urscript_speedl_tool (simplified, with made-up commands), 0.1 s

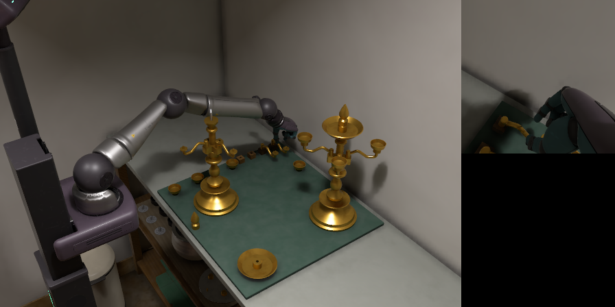R 164 1169 1696, -10 99 14, 84 0 55, 12, tips 15 28 125, 15 66 126, 6 44 74, -10 40 66, -21 39 60. Base. Camera 1258, -2 59 81, 100 3 0

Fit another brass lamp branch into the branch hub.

speedl(in_tool([0.003, 0.000, 0.069, 0.00, 0.00, 0.00]), a=5)
rq_move(225)
set_thumb([0.000, 0.000, 0.000])
set_index([0.000, 0.000, 0.000])
set_middle([0.000, 0.000, 0.000])
set_ring([0.000, 0.000, 0.000])
set_little([0.000, 0.000, 0.000])
set_base([0.000, 0.000, 0.00])
